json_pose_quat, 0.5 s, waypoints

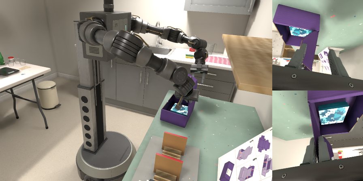R 637 -190 1025, 15 70 -70, -99 11 -11, 6. L 662 83 1032, 7 -72 -69, 99 -1 11, 50. Base. Camera 651 -1079 1491, -30 84 -45, 93 36 5
{"right": {"position": [0.637, -0.190, 1.025], "rotation": [0.320, -0.631, 0.672, 0.219], "gripper": 0.006}, "left": {"position": [0.662, 0.083, 1.032], "rotation": [0.312, 0.667, 0.632, -0.241], "gripper": 0.050}, "base": [0.000, 0.000, 0.000]}

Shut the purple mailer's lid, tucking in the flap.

{"right": {"position": [0.637, -0.190, 1.024], "rotation": [0.320, -0.630, 0.674, 0.217]}, "left": {"position": [0.662, 0.084, 1.031], "rotation": [0.312, 0.667, 0.633, -0.239]}}
